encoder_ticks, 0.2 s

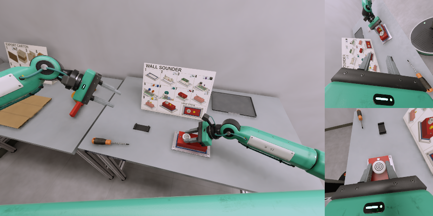R joints 29 59 -58 120 -100 38 -35, 460 -144 76, 21 74 -64, 96 -27 0, 40. L joints 78 65 -74 118 -59 58 -105, 498 167 324, 0 -77 -64, -51 55 -66, 46. Torso joints 740. Base. Head -2 49. Camera 132 -3 679, 66 -3 -75, -4 -100 0
2374,2721,1388,3408,916,2478,1651,40,2933,2789,1205,3392,1380,2706,853,46,740,0,0,2048,2022,2601

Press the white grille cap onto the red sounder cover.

2379,2721,1388,3414,910,2487,1664,30,2934,2791,1206,3394,1380,2705,854,46,740,0,0,2048,2021,2601
